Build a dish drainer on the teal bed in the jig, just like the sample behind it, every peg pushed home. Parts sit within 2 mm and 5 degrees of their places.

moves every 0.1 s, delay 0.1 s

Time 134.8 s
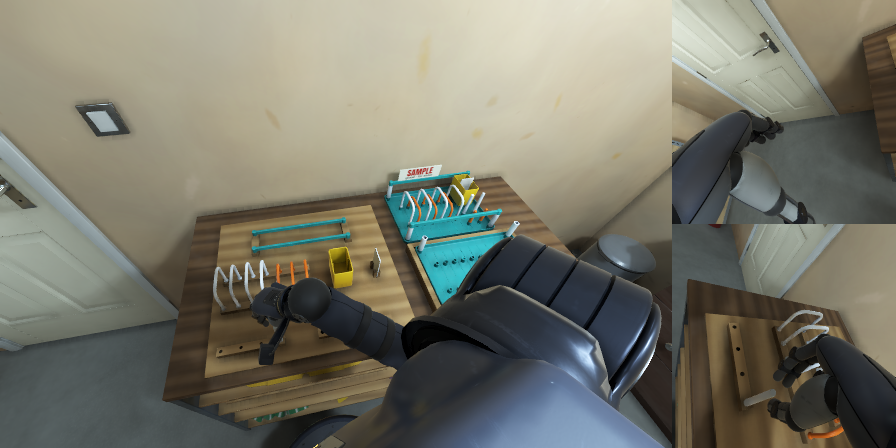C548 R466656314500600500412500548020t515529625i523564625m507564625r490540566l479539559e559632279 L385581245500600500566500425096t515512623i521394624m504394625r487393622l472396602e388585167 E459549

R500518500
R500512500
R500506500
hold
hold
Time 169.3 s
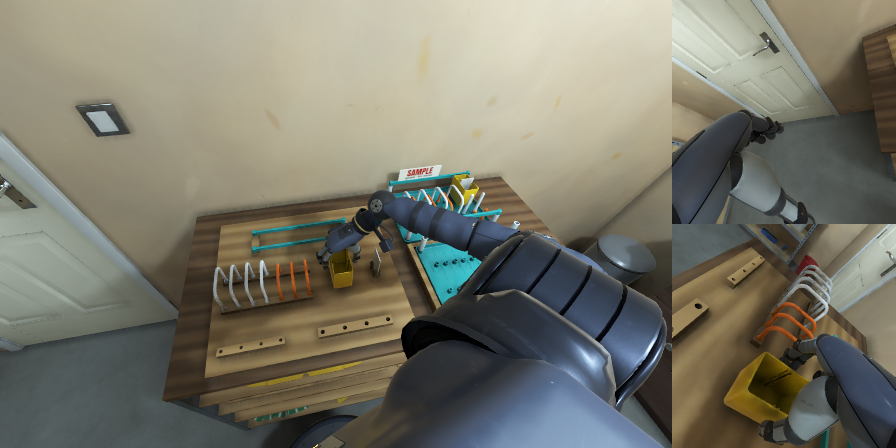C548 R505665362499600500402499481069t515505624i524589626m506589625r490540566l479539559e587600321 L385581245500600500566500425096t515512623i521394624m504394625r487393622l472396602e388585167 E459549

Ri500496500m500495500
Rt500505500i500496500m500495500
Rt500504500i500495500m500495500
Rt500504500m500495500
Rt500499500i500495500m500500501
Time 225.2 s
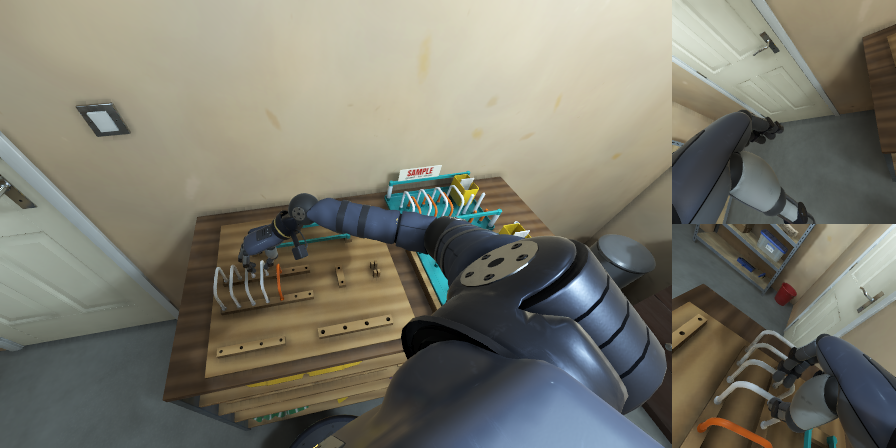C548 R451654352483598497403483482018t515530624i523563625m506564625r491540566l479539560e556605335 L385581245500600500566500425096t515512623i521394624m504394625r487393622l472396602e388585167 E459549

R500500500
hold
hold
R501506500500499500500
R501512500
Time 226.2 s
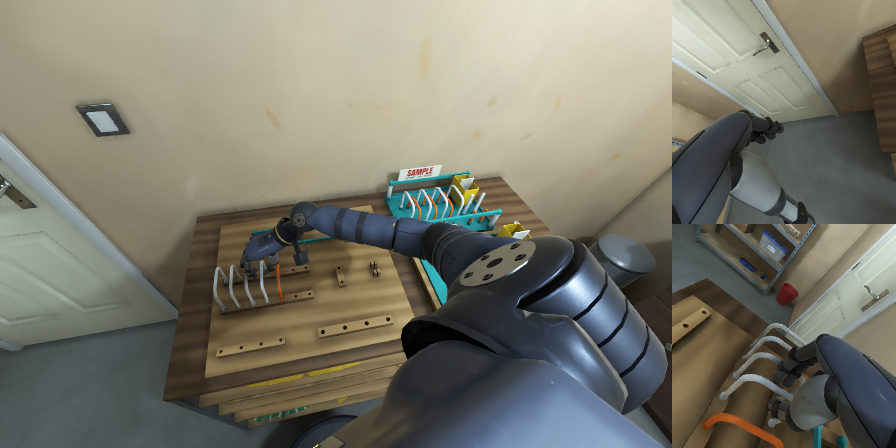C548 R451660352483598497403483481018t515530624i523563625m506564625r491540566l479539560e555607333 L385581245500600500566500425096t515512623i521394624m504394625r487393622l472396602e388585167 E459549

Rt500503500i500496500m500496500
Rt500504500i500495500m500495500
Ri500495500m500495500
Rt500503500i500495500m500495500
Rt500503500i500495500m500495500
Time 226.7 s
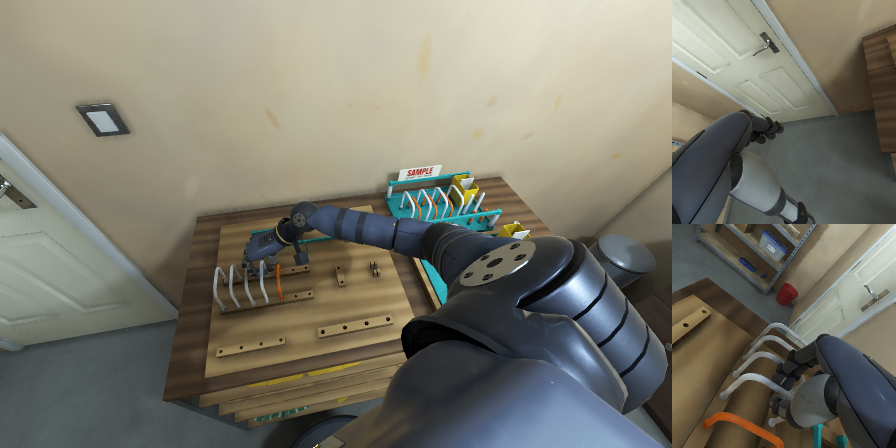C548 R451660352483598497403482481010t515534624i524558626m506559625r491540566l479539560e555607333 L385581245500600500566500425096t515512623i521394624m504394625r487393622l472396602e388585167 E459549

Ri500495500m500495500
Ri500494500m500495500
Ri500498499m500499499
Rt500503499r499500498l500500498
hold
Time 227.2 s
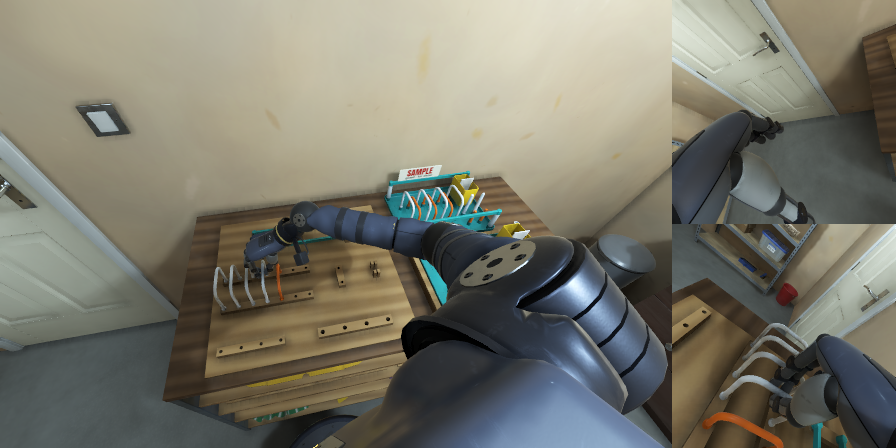C548 R451660352483598497403482481005t515534625i524553626m506554626r491540566l479539560e555607333 L385581245500600500566500425096t515512623i521394624m504394625r487393622l472396602e388585167 E459549

Rr500500497l500500498
Rr500501498l500500498
hold
Rr500499500
Rr500499500
hold
Rr500499500
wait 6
R500495500
R500489500
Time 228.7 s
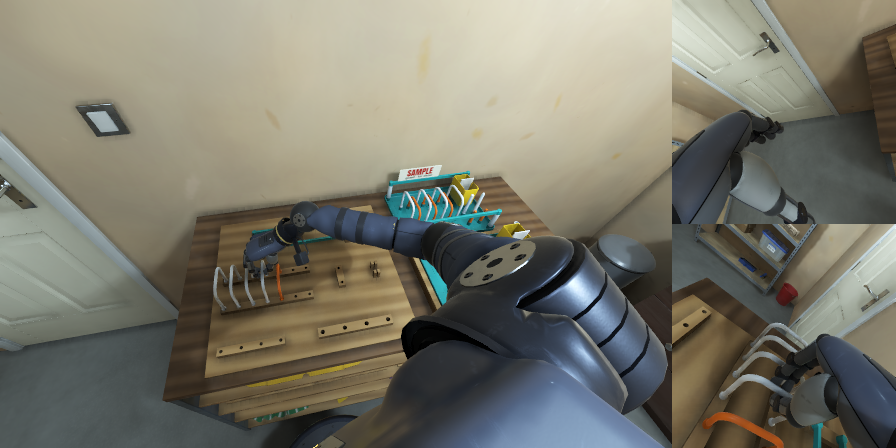C548 R451660352483598497403482481005t515535624i524555625m506555625r490539563l478540556e555607333 L385581245500600500566500425096t515512623i521394624m504394625r487393622l472396602e388585167 E459549

R500478500
R500468500
R501463500
R503465501500501500500
R512474503500506500500
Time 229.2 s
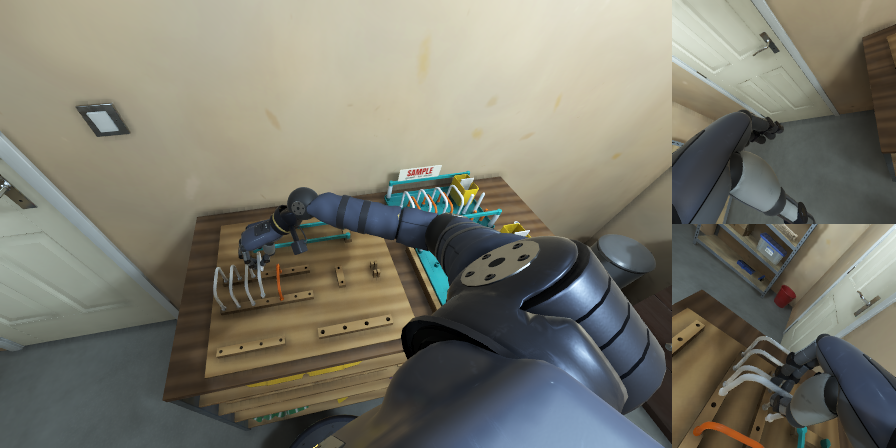C548 R451647352483598497403482481005t515535624i524555625m506555625r490539563l478540556e557603336 L385581245500600500566500425096t515512623i521394624m504394625r487393622l472396602e388585167 E459549

R523484506499512500500
R541493510499521500500
R555496513500528500500
R564497513500533500500
R565496512500534500500e558471477
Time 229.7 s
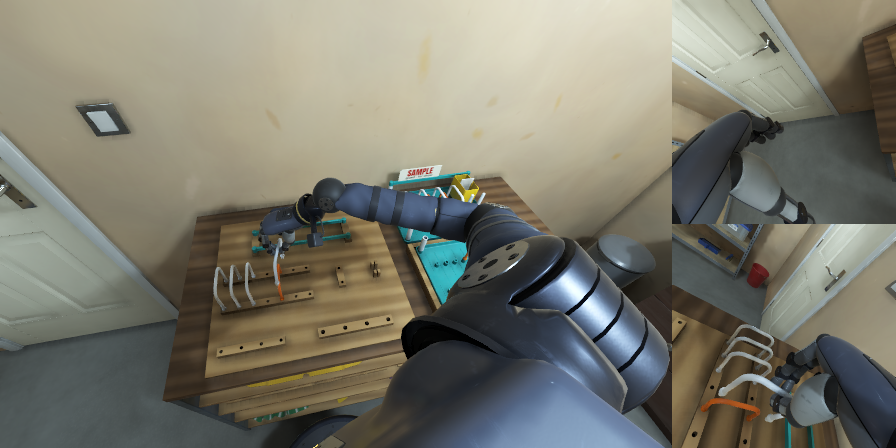C548 R471639357483598503403482516005t515535624i524555625m506555625r490539563l478540556e583591332 L385581245500600500566500425096t515512623i521394624m504394625r487393622l472396602e388585167 E459549

R558496510500530500500e547471478
R550497509500527500500e536469483
R545498509500525499500e528470486
R543499508499523499500e523479483
R542499507499523500500e521497473
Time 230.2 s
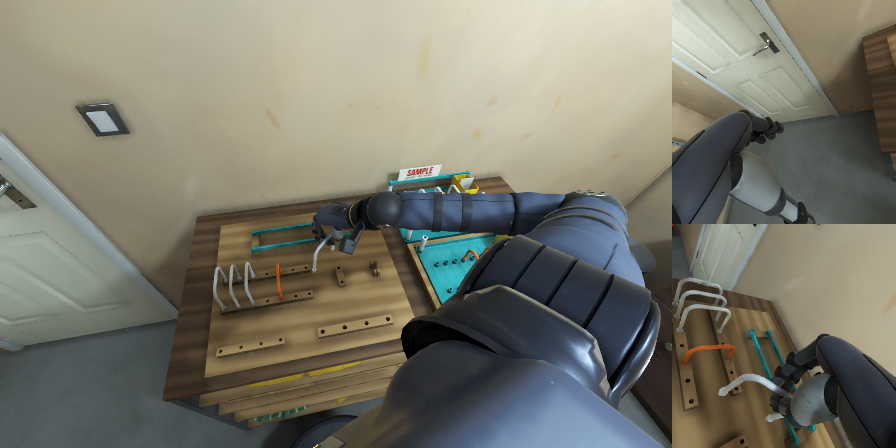C548 R497637362485598511421482559005t515535624i524554625m506555625r490539563l478540556e600578324 L385581245500600500566500425096t515512623i521394624m504394625r487393622l472396602e388585167 E459549

R544499507500524500500e520511463
R554498508500528499500e520520451
R564497509500533498500e518524443
R570498508500536498500e513524442
R571498508500537499500e507520448
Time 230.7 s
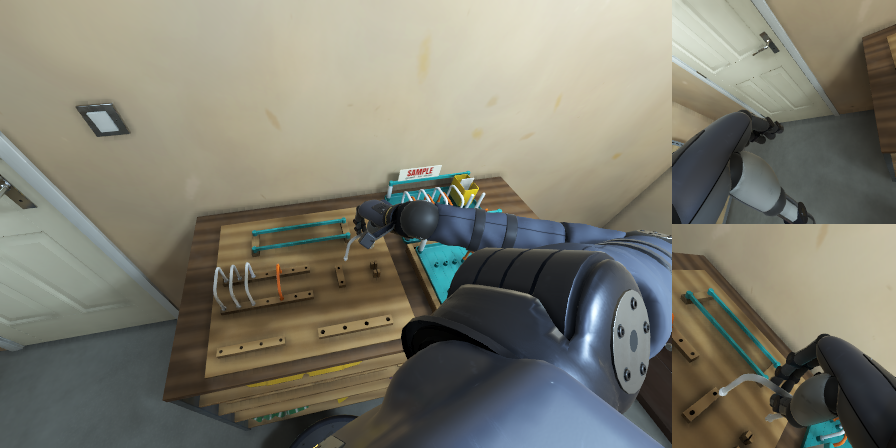C548 R523636366491598516457482588005t515535624i524554625m506555625r490539563l478540556e611583303 L385581245500600500566500425096t515512623i521394624m504394625r487393622l472396602e388585167 E459549

R570498507499537499500e503518455
R570498505499537499500e498516463
R570499504499537499500e497515469
R570499503499536499500e494514477
R570499502499536499500e493514484
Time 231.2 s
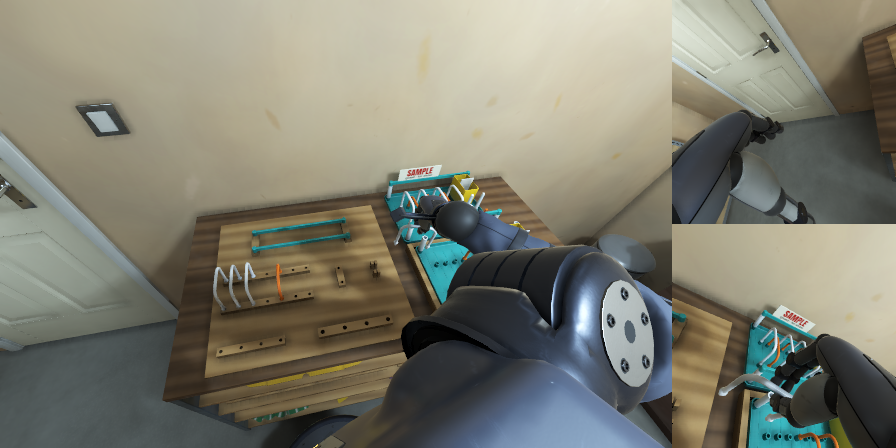C548 R560633369503598518520482596005t515535624i524554625m506555625r490539563l478540556e613591280 L385581245500600500566500425096t515512623i521394624m504394625r487393622l472396602e388585167 E459549

R570499501499537499500e493513490
R570499500499537499500e493511497
R570498499499537500500e494510502
R570499497499536500500e494509507
R568500496499535500500e495507511
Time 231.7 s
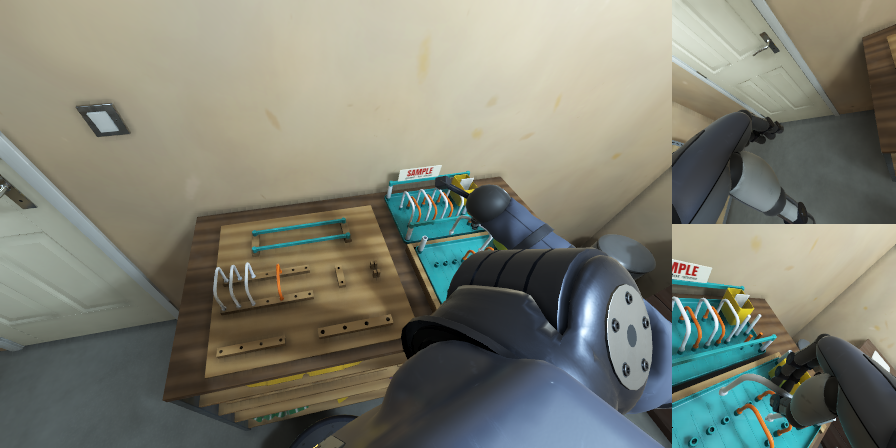C548 R600631370513598512578482559005t515535624i524554625m506555625r490539563l478540556e609597277 L385581245500600500566500425096t515512623i521394624m504394625r487393622l472396602e388585167 E459549

R559501496499531500500e496504514
R547503496499526500500
R530514496498517500500
R515527497498508500500
R506537498499503500500
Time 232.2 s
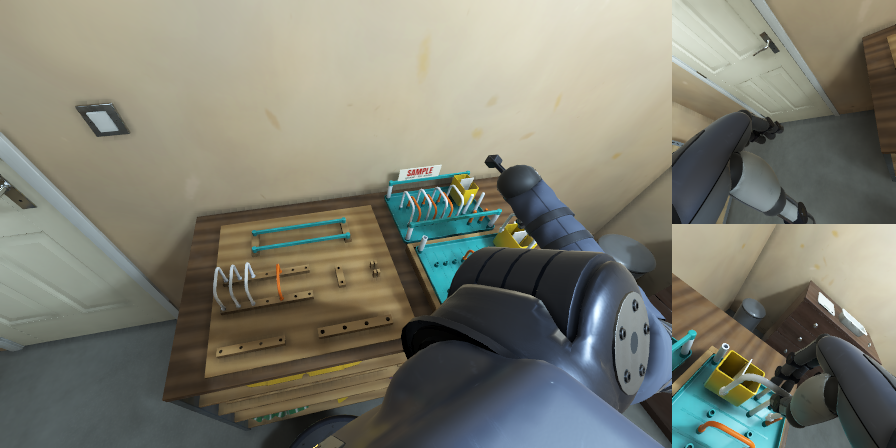C548 R624632369517598505596483522005t515535624i524554625m506555625r490539563l478540556e607599282 L385581245500600500566500425096t515512623i521394624m504394625r487393622l472396602e388585167 E459549

R502540498e493509497
R500531499e495506498
R500519499e497504499
R499509499
hold
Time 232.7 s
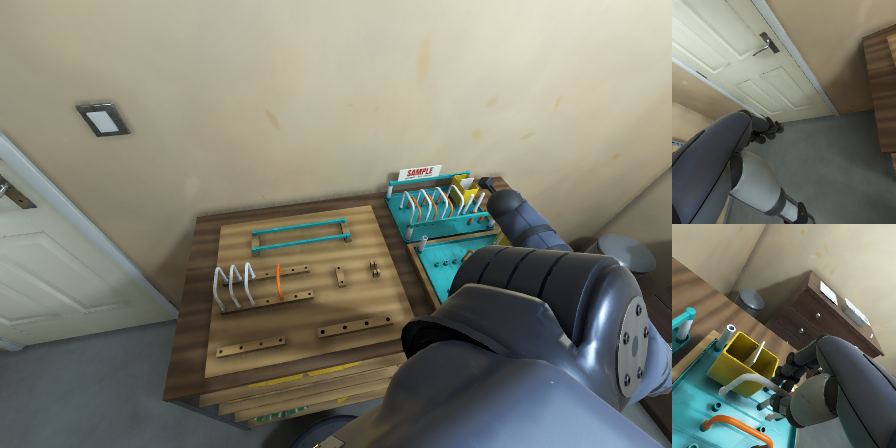C548 R626648368517599503597483519005t515535624i524554625m506555625r490539563l478540556e605603281 L385581245500600500566500425096t515512623i521394624m504394625r487393622l472396602e388585167 E459549

R500500500
hold
hold
R500501500498501502500
R500503499497502503500
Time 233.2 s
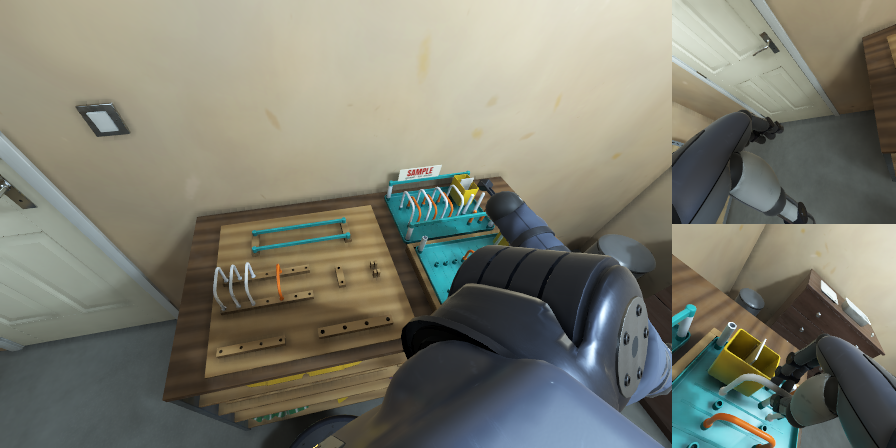C548 R626649368516599503597483519005t515535624i524554625m506555625r490539563l478540556e604603281 L385581245500600500566500425096t515512623i521394624m504394625r487393622l472396602e388585167 E459549

R501503499496502504500
R501503498496502504500
R501502499497502503500
R501502499
R501503500
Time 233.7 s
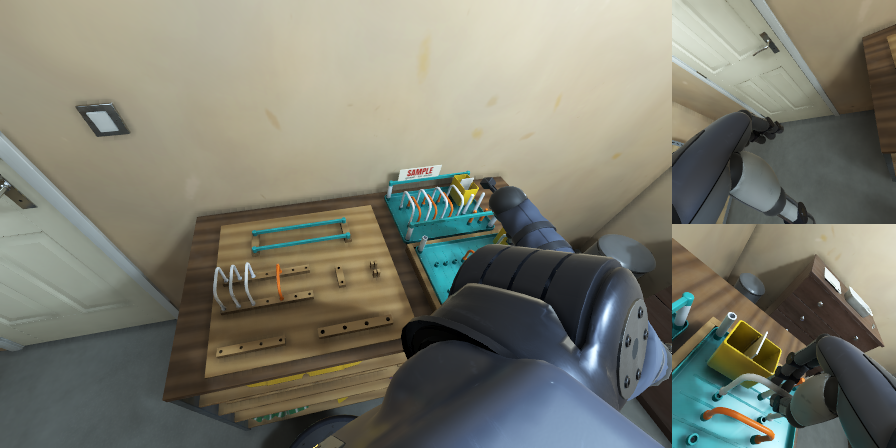C548 R626651367510599496598490516005t515535624i524554625m506555625r490539563l478540556e604603283 L385581245500600500566500425096t515512623i521394624m504394625r487393622l472396602e388585167 E459549

R500506500
R499507500
R500507500
R500507499
R500507499r500499500
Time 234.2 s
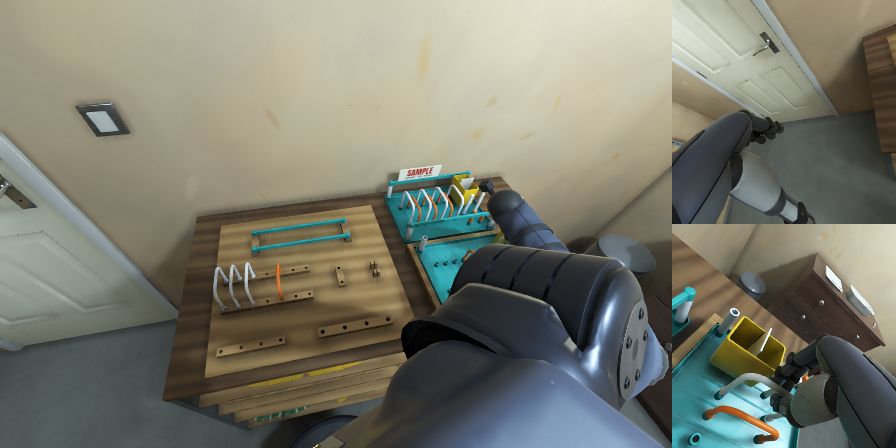C548 R626654367510599496598490516003t515536624i524554625m506555625r490539563l478540556e603604284 L385581245500600500566500425096t515512623i521394624m504394625r487393622l472396602e388585167 E459549

R500506500
R500504500
R500502500r500499500
hold
hold
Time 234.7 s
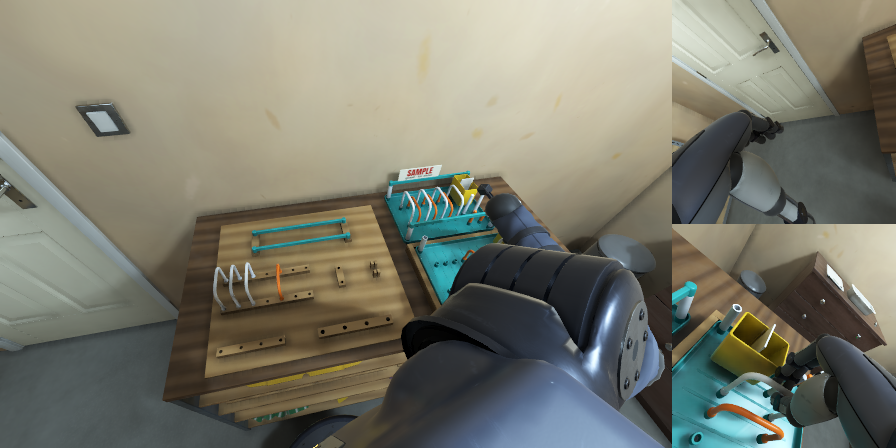C548 R626656367510599496598490516002t515537624i524554625m506555625r490537563l478540556e602605284 L385581245500600500566500425096t515512623i521394624m504394625r487393622l472396602e388585167 E459549

Rt500496501i500507501m500506501r500502502l500500502
Rt500492501i500510500m500509500
Rt500493501r500502502
Rt500496500m500504500l500500501
Rr500501501
Rl501500501
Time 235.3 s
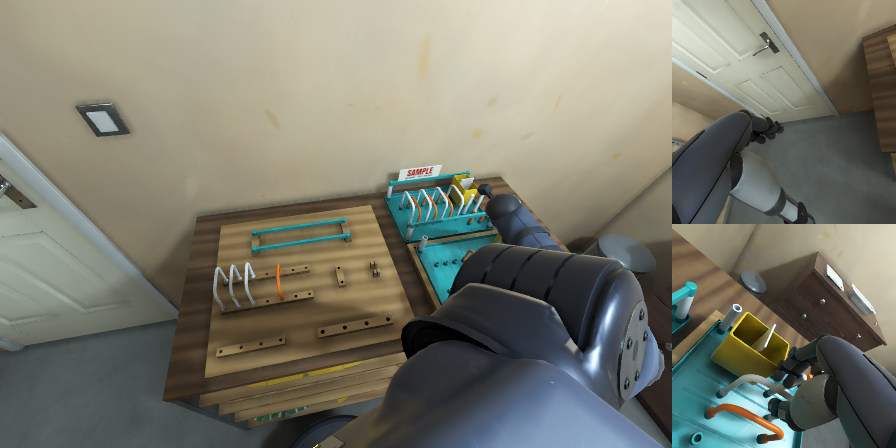C548 R626656367510599496598490516018t515530624i524563625m506563625r490539565l478539559e602605284 L385581245500600500566500425096t515512623i521394624m504394625r487393622l472396602e388585167 E459549

hold
hold
R500494500
R499487500
R496481502500498500500e506493501
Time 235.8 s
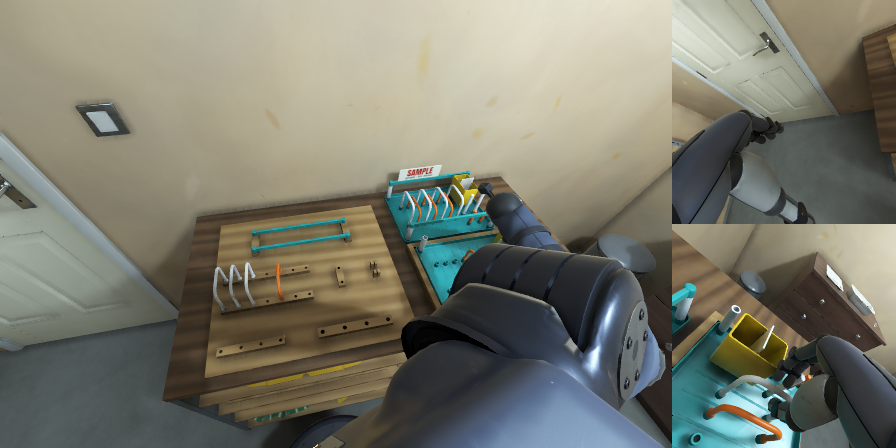C548 R626655367510599497598490516019t515530624i524564625m506563625r490540566l479540559e603605284 L385581245500600500566500425096t515512623i521394624m504394625r487393622l472396602e388585167 E459549

R490481504499494500500e507492501
R476488511499487500500e504494502
R462498517499480501500e501497504
R449503521500473501500e501498505
R441505522500469501500e502497507
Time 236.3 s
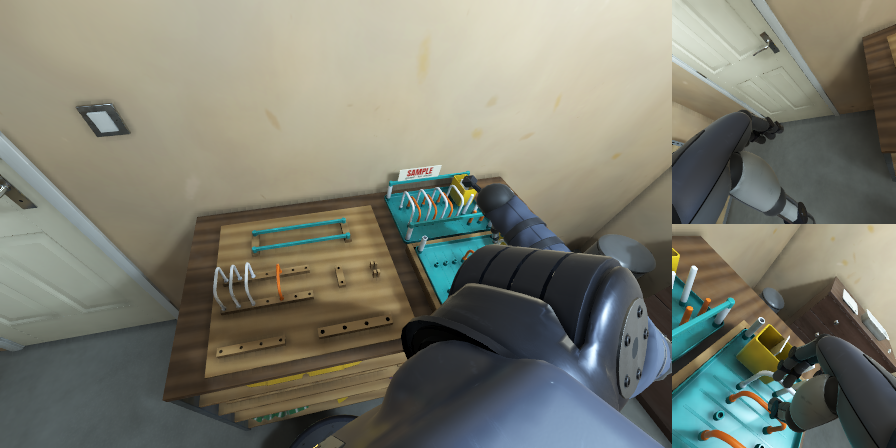C548 R614649373510599498592491538019t515530624i524564625m506563625r490540566l479540559e605602285 L385581245500600500566500425096t515512623i521394624m504394625r487393622l472396602e388585167 E459549

R437505521500467501500e502495509
R436505519500466502500e501494511
R436505515500465502500e502494512
R437505512500465502500e502493514
R437504510500466502500e501492516
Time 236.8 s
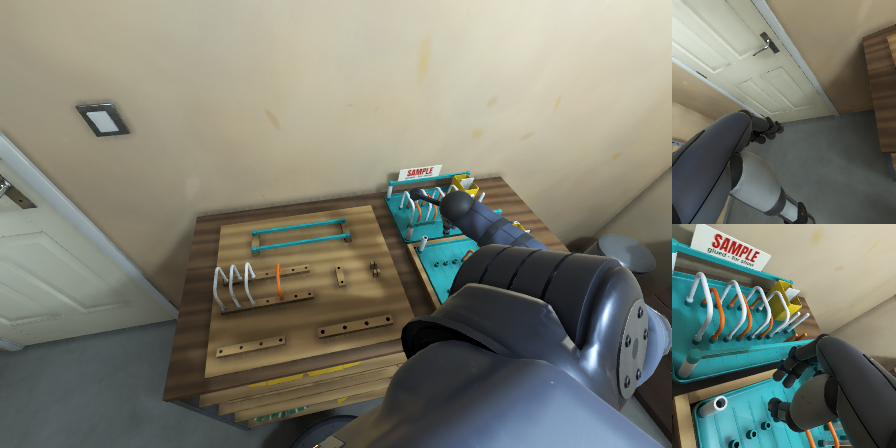C548 R580652383509600503552492585019t515530624i524564625m506563625r490540566l479540559e606599290 L385581245500600500566500425096t515512623i521394624m504394625r487393622l472396602e388585167 E459549

R437504508500466503500e500491518
R438505504500466503500e500491520
R438505501500465503500e499490522
R438504498501465503500e497488525
R439504496501466503500
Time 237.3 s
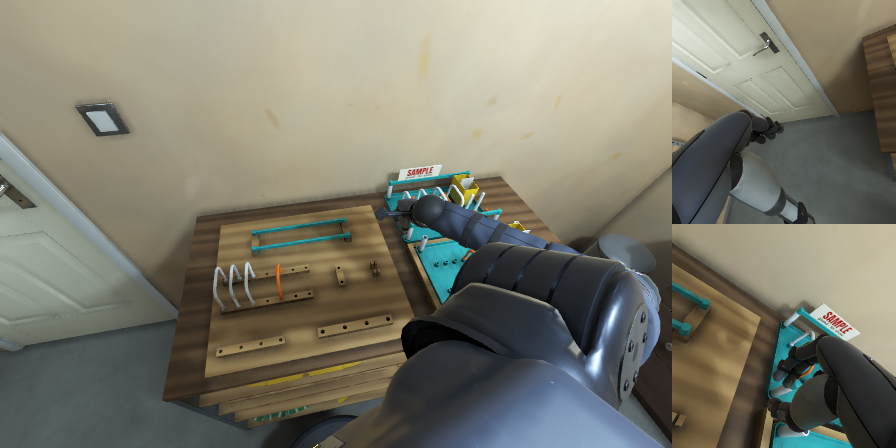C548 R547654385502600506492494600019t515530624i524564625m506563625r490540566l479540559e605594301 L385581245500600500566500425096t515512623i521394624m504394625r487393622l472396602e388585167 E459549

R439505493501466503500
R439505490501466503500
R439504487500465503500
R440504484500465503500
R441504482501466503500
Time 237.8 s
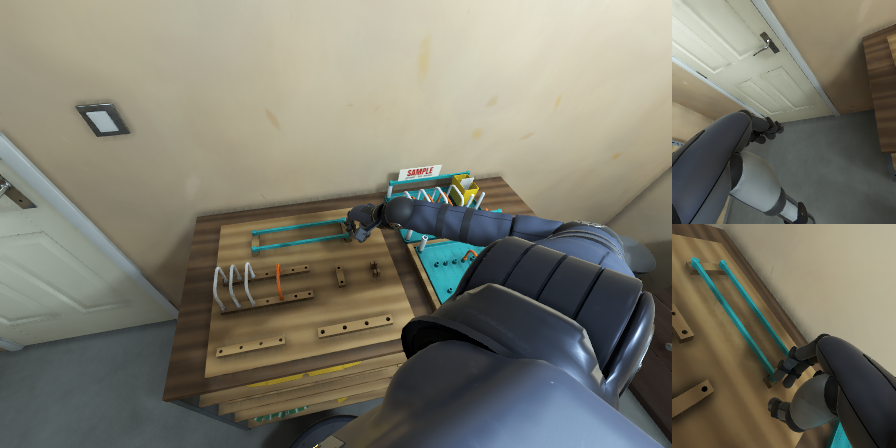C548 R511657379494600506431491571019t515530624i524564625m506563625r490540566l479540559e598588321 L385581245500600500566500425096t515512623i521394624m504394625r487393622l472396602e388585167 E459549

R441504479501466504500
R440504475501466504500
R440504473501466504500
R440504470501466504500e459524513
R442504468501467504500
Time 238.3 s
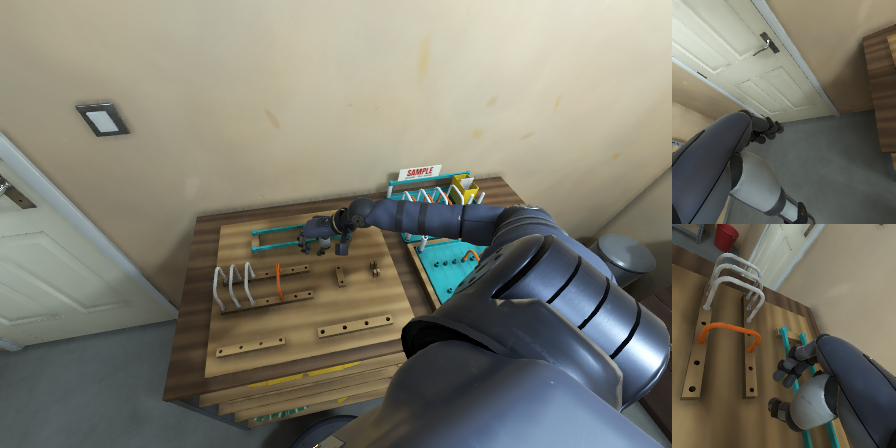C548 R479660365486599502403486518019t515530624i524564625m506563625r490540566l479540559e580595332 L385581245500600500566500425096t515512623i521394624m504394625r487393622l472396602e388585167 E459549

R450503470501471503500
R461502475501477502500
R476501483500486502500
R488501491500493501500
R496500497
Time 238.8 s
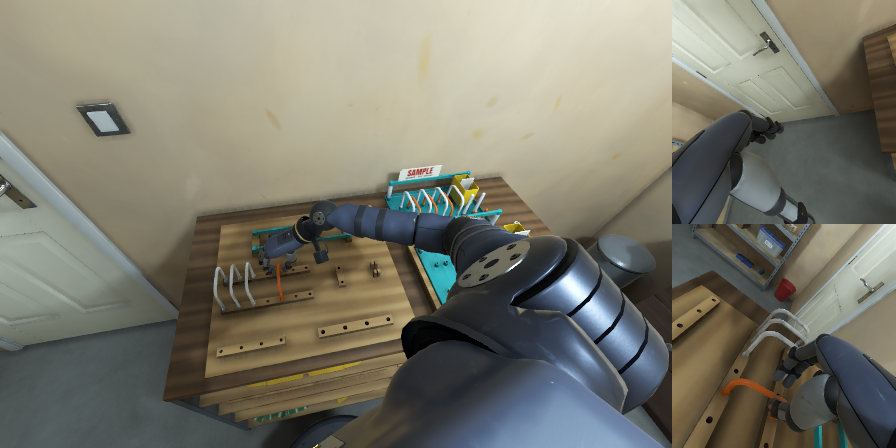C548 R462661354483598497403483483019t515530624i524564625m506563625r490540566l479540559e565603333 L385581245500600500566500425096t515512623i521394624m504394625r487393622l472396602e388585167 E459549

hold
hold
hold
R500506501
R500512501500499500500
R500515500
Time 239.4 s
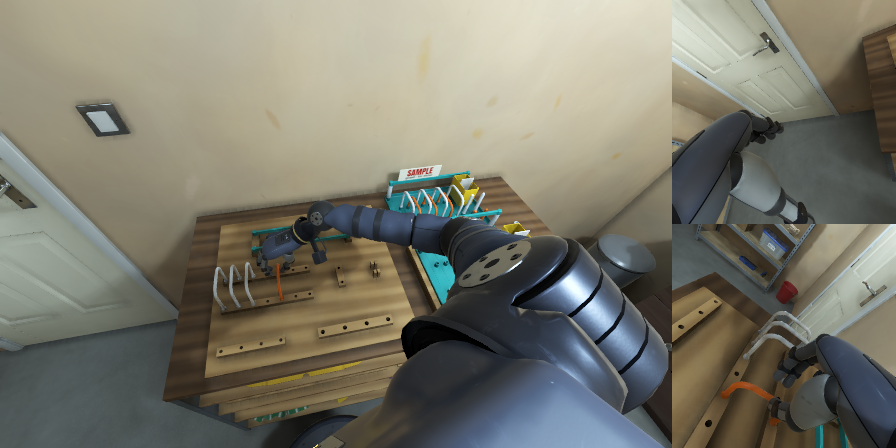C548 R461662354483598497403483482019t515530624i524564625m506563625r490540566l479540559e564604333 L385581245500600500566500425096t515512623i521394624m504394625r487393622l472396602e388585167 E459549

R500514500
R500509500500500501500
hold
hold
hold
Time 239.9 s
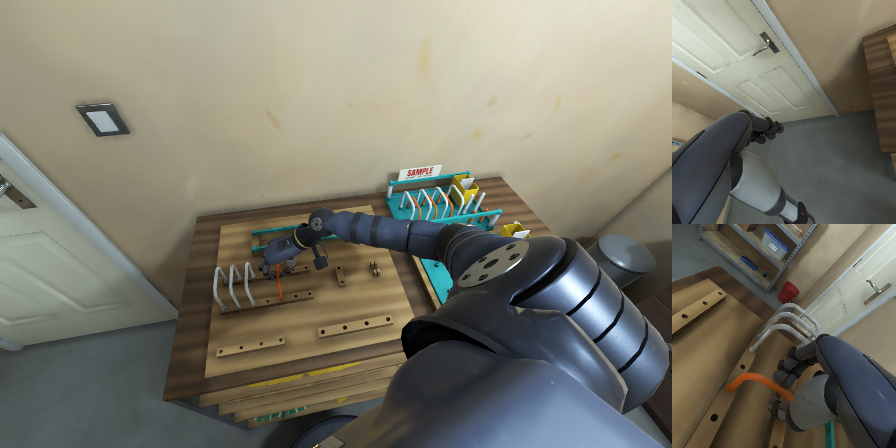C548 R461667354482598497404482481019t515530624i524564625m506563625r490540566l479540559e562606332 L385581245500600500566500425096t515512623i521394624m504394625r487393622l472396602e388585167 E459549

Rt500505500i500496500m500495500
hold
Ri500496500m500495500
Rt500504500i500496500m500495500
Rt500504500i500496500m500495500
Rt500504500i500496500m500495500
